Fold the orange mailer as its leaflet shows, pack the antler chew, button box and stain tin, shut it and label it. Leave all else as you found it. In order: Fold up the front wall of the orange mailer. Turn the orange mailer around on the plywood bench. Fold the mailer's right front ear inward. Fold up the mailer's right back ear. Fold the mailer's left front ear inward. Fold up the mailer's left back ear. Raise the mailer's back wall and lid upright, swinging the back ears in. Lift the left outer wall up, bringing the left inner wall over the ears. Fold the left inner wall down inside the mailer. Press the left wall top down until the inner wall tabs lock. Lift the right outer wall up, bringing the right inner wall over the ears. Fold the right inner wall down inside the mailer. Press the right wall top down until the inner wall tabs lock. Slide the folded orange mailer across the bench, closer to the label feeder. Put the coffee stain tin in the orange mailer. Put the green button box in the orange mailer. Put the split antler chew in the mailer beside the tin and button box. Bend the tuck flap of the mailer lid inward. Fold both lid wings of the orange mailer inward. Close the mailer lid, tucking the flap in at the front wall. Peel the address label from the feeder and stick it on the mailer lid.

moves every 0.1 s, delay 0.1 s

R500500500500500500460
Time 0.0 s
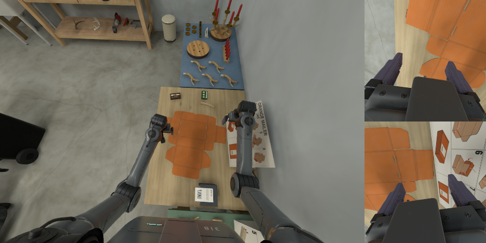C569 R584697320500600500600500493094e567650231 L472709308500600500600500493094e442654222

R487503497502498500460
R468509491505494500460
R455513487507491500500
R452514487508491500460
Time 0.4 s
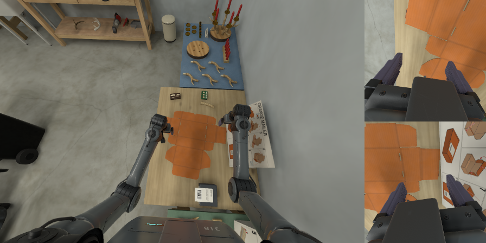C569 R572700317500600506600500501073e562653224 L472709308500600500600500493094e442654222

R453513488508491500460
R453512488508491500460
R453512488508491499460
R453512487507491499460
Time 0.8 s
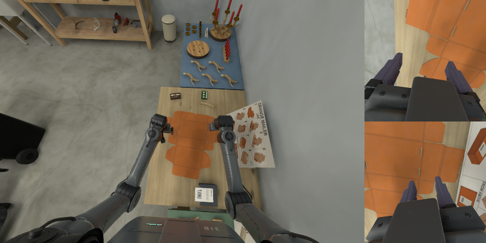C569 R550706312500598519599498515027e560655212 L472709308500600500600500494094e442654222

R454513487507491499473
R454512488508491499500 L500500500500500500460
R453512488508491498500 L495503510501508499460
R453512488508492498500 L487509525503521498460
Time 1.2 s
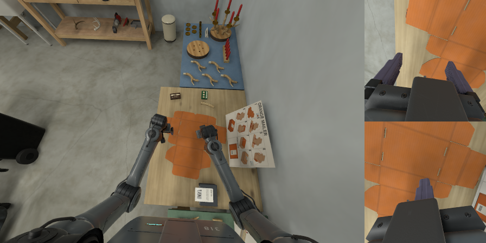C569 R530711306499596530596492528000e566655207 L471710310501600500599499489094e442654223

R453512489508492498500 L482511535504529497500
R452512488508491498500 L481512536504530497460
R452512487507491498500 L481512536505530498460
R453512487507491497500 L480512536506530499460
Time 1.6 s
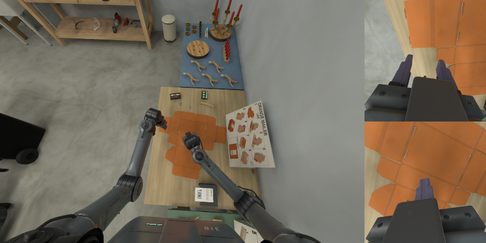C569 R509717301498591541591485539000e570654213 L463715325506600505584498446038e443652234

R453512487508491497500 L480512536506530499461
R453512487508492497500 L480512536506530499500
R465508490506494497500 L486508526505522499500
R485503497 L493503511502509499500
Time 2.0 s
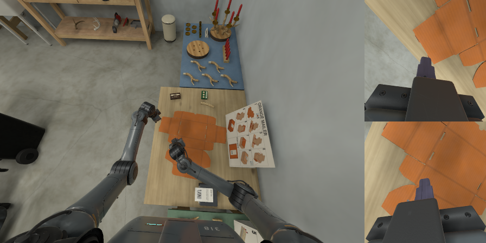C569 R489721296498586551585475547000e563653222 L455720340511599510555502416000e438646249

hold
hold
hold
B501502497
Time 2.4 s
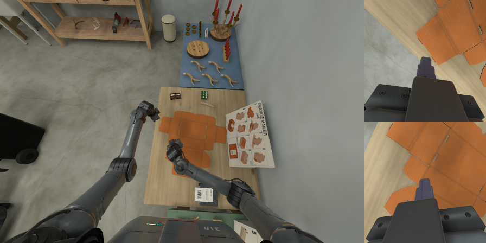C569 R489722296498586551585475547000e563653222 L455721340511599510554502416000e437646249

R500500499 B502507488
B504513477
B506520465
B508526455
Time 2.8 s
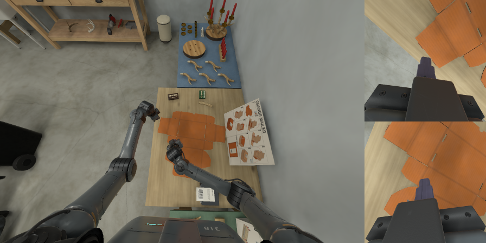C569 R489722296497586550585475547000e563653222 L455721340511599510554502416000e437646249

B510531446
B512535438
B513538431
B514540427
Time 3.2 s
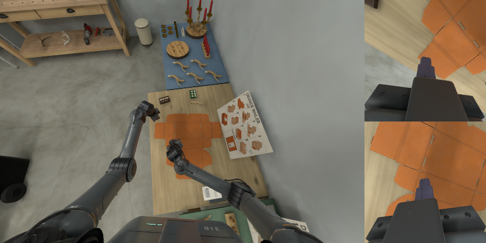C569 R489722296497586550585475547000e563653222 L455721340511599510554502416000e437646249

B515542425
B515543425
B515542425
B514540428
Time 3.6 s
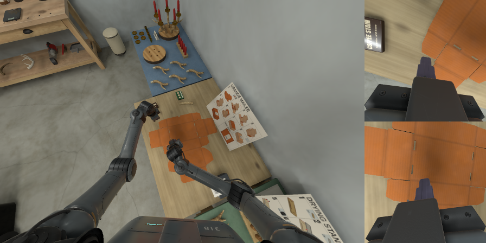C569 R489722296497586550585475547000e563653222 L455721340511599510554502416000e437646249

B513537433
B512534439
B510530447
B508524457
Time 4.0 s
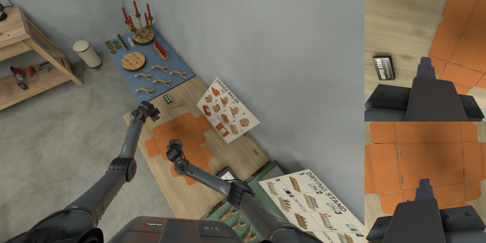C569 R489722296497586550585475547000e563653222 L455721340511599510554502416000e437646249

B506518467
B504512478
B501506489
hold
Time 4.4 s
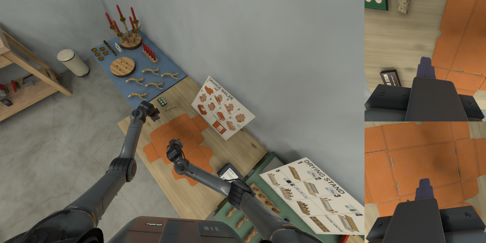C569 R489722296497586551585475547000e563653222 L455720340511599510554502416000e437646249

hold
hold
hold
hold
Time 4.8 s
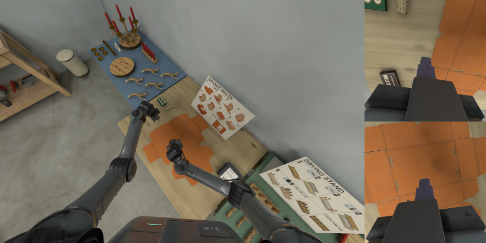C569 R489722296498586551585475547000e563653222 L455721340511599510554502416000e437646249

R500500500
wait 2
R499518499
R499537498500501500500
R499543496
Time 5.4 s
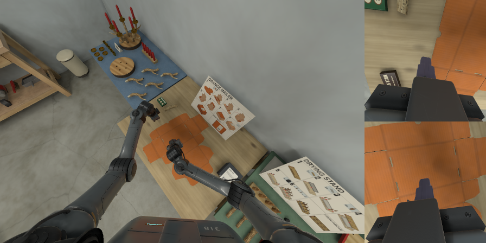C569 R489727296498586550585475547000e559653221 L455721340511599510554502416000e437646249

R499540497
R500529498
R500517499 L500503500
R500509500 L501521499
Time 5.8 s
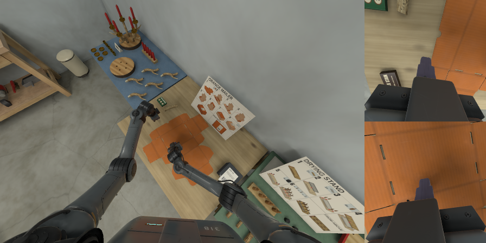C569 R489742295498586551585475546000e553653221 L455721340511599510554502416000e437646249

R500506500 L501539499500501500500
R500508500 L500547499
R500509500 L498544499
R501510500 L498526499
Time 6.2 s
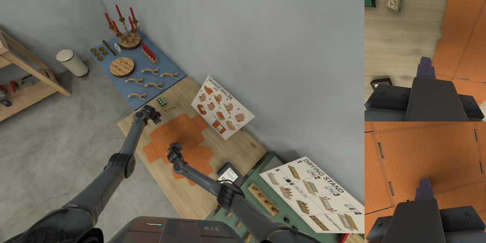C569 R488743295498586551585475546000e552653221 L456738340511599509553502415000e437640258

L498507499
hold
hold
L499500500
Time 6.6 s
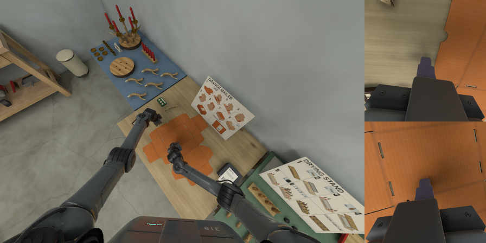C569 R488743295498586551585475546000e552653221 L455742339511599510553502415000e437640259

hold
L499503499
L499509497
L501510495
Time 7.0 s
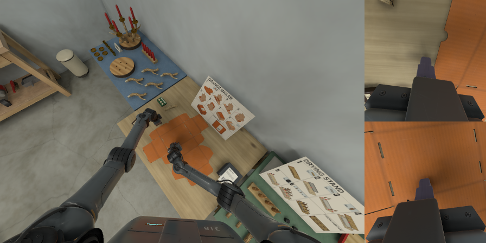C569 R488743295498586551585475546000e552653221 L455743339511599510553502415000e438639260

L503505492
L505501491
L505500490
L504497492500501500500
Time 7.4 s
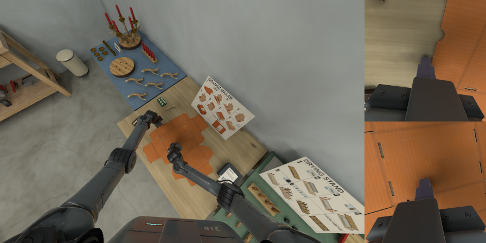C569 R488743295498586551585475546000e552653220 L457745336511599510553502415000e438642256

L502493494500501500500
R500510500500500501500 L503490493
L503487492
L504485490
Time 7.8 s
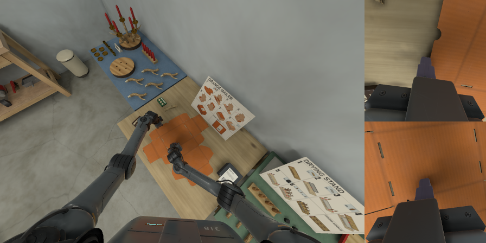C569 R489743295498586551585475546000e552653220 L458741335511599511553504415000e436645250

L506484488
L508483485
L511483481
L513485477495501498500
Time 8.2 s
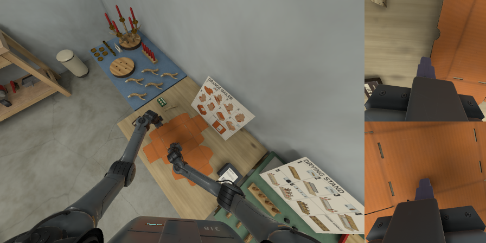C569 R488743295498586551585475546000e552653220 L460733332510599512553504415000e436649241

L516488474489501494500
L518493470486501491500
L519498468487501491500
L519505468488501493500
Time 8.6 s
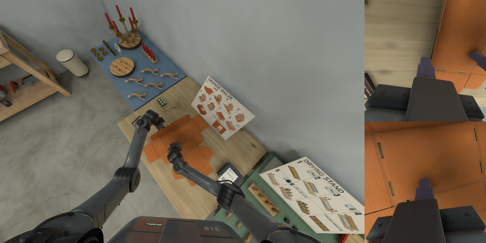C569 R488743295498586551585475546000e552653220 L466727321519598498551488415000e445650238

L517514470489501494500
L514521475492501495500
L510524482
L506523488
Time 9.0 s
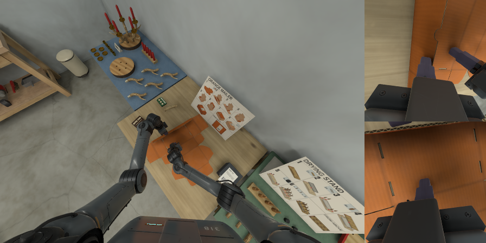C569 R488743295498586551585475546000e552653220 L473733311526595485549473417000e448650237

L503520492
L502518493
hold
hold
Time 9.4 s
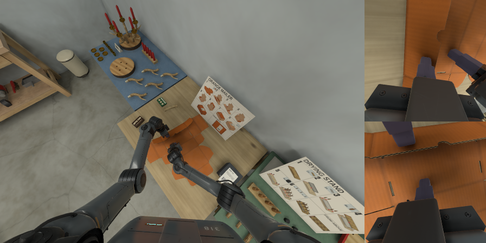C569 R489744295498586551585475546000e552653220 L474737309526595484548473417000e448650238

hold
L500511495
hold
hold
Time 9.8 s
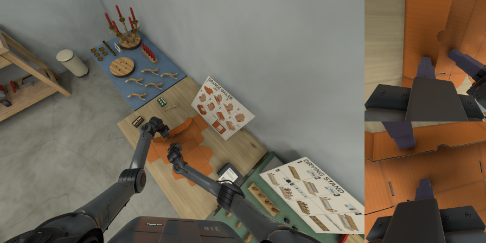C569 R488743295498586551585475546000e552653220 L475738309526595484548472417000e447650238

hold
L499504498
L497497501502500501500
L492486509506499503500
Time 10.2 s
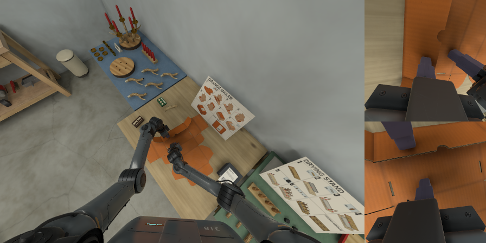C569 R488743295498586551585475546000e552653220 L474737309526595484549473417000e447650237

L486477516510499505500
L483477522511499507500
L484481524511499507540
L488481519509499505500
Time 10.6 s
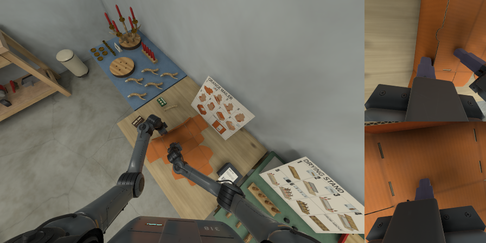C569 R488743295498586551585475546000e552653220 L469728317518598498551489415000e443652234

L492482509505500503500
L497489501
R500507500 L501497496
R501491499 L503500494
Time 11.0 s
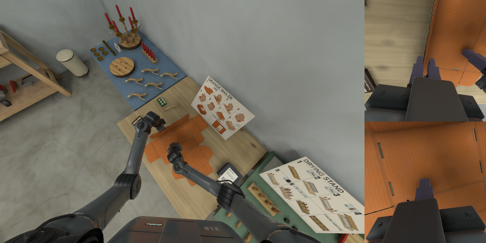C569 R488743295498586551585475546000e552653220 L467722320514599505552497414027e442653232

R502472497 L503502494
R507461491 L503513495
R511461484e532500496 L502525498
R513463480 L501530499
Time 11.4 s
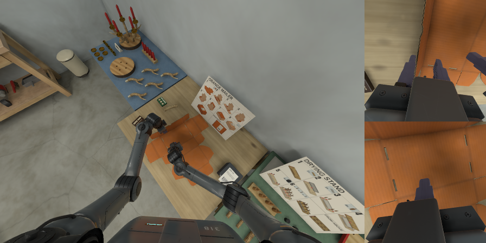C569 R491731292498586551585475546000e563654218 L468726318514599505552497414040e441653232

R512466481 L500528499501500500460
R508480487 L500517499
R503494495 L501509496
R502500497 L503508493498500500500
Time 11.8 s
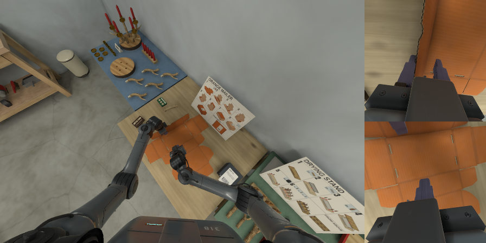C569 R494720286497586551585476546000e571653218 L467733320513599507552499415027e439652233

hold
hold
hold
hold
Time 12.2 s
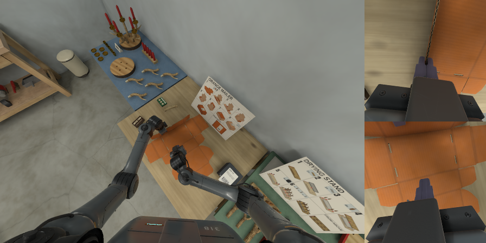C569 R494720285498586551585475546000e571653218 L468733319513599505552497415005e439652234

hold
hold
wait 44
R502501498
hold
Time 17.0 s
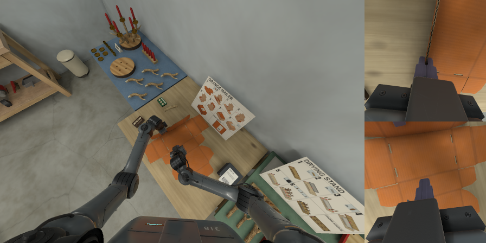C569 R495720285498586551585475546000e571653218 L468733319513599505552497415005e440652234

hold
hold
L502506495
L502501495
L501500496
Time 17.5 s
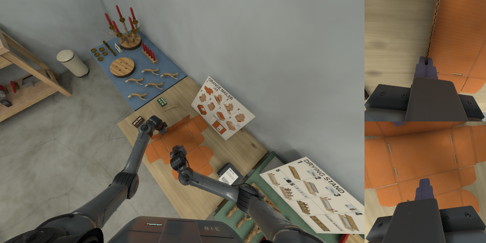C569 R495720285498586551585475546000e571653218 L468732318513599504552497415003e440652233

hold
hold
R500500500
hold
Le495500502
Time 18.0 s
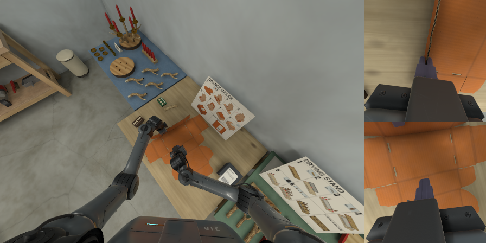C569 R495720285498586551585475546000e571653218 L468732318513599505552497415003e440652233

Le488498507
Le484496511
Le482495513
L501501501e481494515
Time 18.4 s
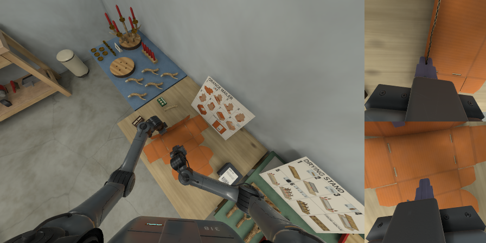C569 R495719285498586551585475546000e571653218 L468732318513599505552497415003e433651237

Le481493516
Le481491516
Le481490516
R507500498499501500500 L498500498500499499500e482491512
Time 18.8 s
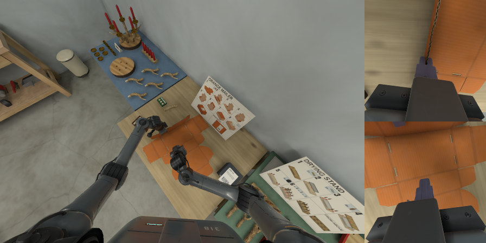C569 R495719285498586551585475546000e571653218 L468732318513599505552497415003e427648243

R526500495497503502500 L494497492500497499500e479495503
R543499493495505504500 L488494488500494500500
R552499490495506504500 L489497483500493500500
R552499490495506504500 L488499483500492500500
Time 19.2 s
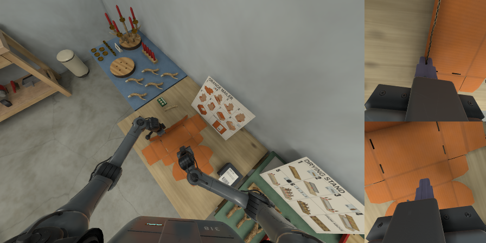C569 R511719282497589545589482541000e583652207 L464730313513599506559497419003e420648241

R549499492495506504500 L484499483500491500500
R549499492495506504500 L485500482501490500500
R550499492494506504500 L486501480501489500500
R551499491494506504500 L486501479500489500500
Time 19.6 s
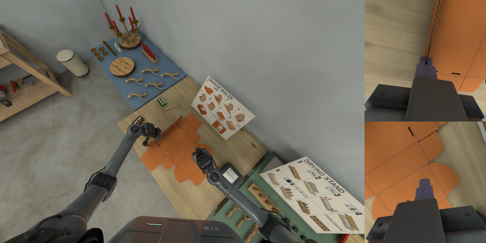C569 R533718278495592538594491534000e590649187 L458730305512599508571497429003e415650230

R549499487494507504500 L486500478500488500500
R546499480494507503500e487492462 L487500477500487500500
R536501468494507503500e488490463 L488500476500487500500
R525501458493508503500e488487462 L489500475500486500500
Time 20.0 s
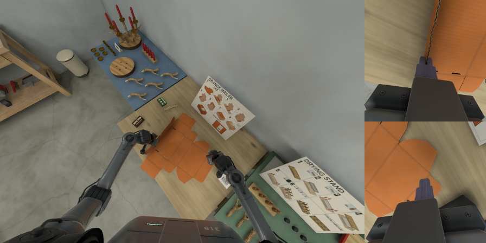C569 R552718268493595530597499525000e584645169 L452730295510599510583497445003e411651217

R510502451493507503500e493483462 L490500474500485500500
R500502449494506503500e500478464 L492501474500485500500
R497502449495506502500e505475465 L494501475500484500500
R496502455496505501500 L496500474501484500500
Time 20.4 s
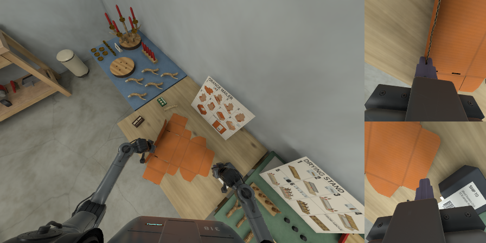C569 R554719246491597522599506514000e583636152 L448731283508599512594497467003e408650203

R497502475497503501500 L498500473501484500500
R499501494 L500500474500483500500
R500500501500500500500 L503500477500482500500
L505500478500483500500
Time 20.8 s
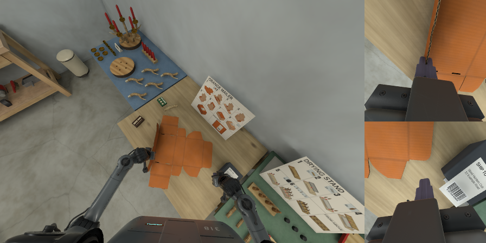C569 R553719239491598520599507511000e583633148 L448730272504599514600497493003e406647190

L505500481500487500500
L504500486500490500500
L505500489500491500500
L506500489501490500500
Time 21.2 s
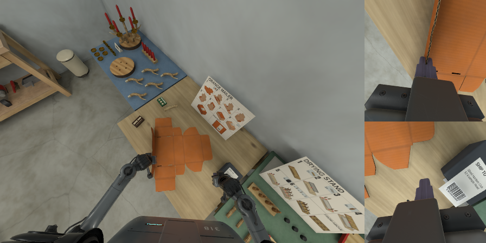C569 R553719239491598520599507512000e583633148 L450730265501599514599497511003e405645185

L506500489501490500500
L506500489500490500500
L507500490500491500500
L508500490500490500500
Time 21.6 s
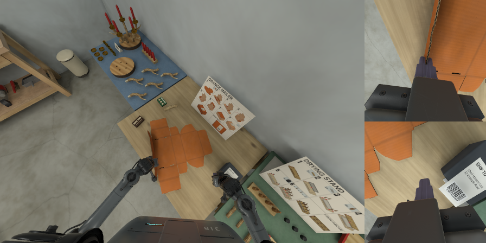C569 R553719239491598520599507512000e583633148 L453731260499599515596497527003e403644184

L508500490500490500500
L509500490500490500500
L509500491500490500500
L510500492500490500500
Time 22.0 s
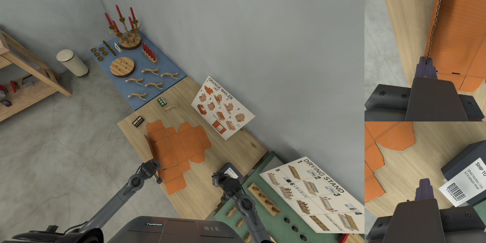C569 R553719239491598520599507512000e583633148 L456731255497599514591497542003e402644184

L510500492501490500500
L510500492501491500500
L511500492500491500500
L512500493500490500500
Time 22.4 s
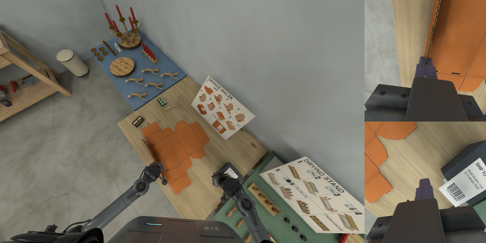C569 R553719239491598520599507512000e583633148 L461731252495599514583497555003e402644187

L512500494500490501500
L512500495500490501500
L513500495500490500500
L513500494500490500500e504505511
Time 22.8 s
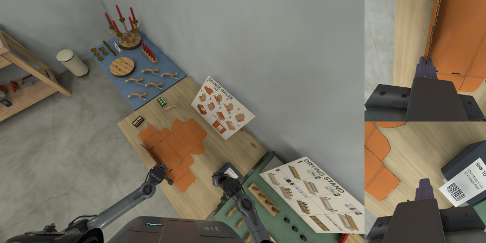C569 R553719239491598520599507512000e583633148 L467731249492599513573497568003e404647192

L513500495500490500500e502504514
L513500497500490500500e504505514
L513500497500490500500
R500500500 L514500496500491500500
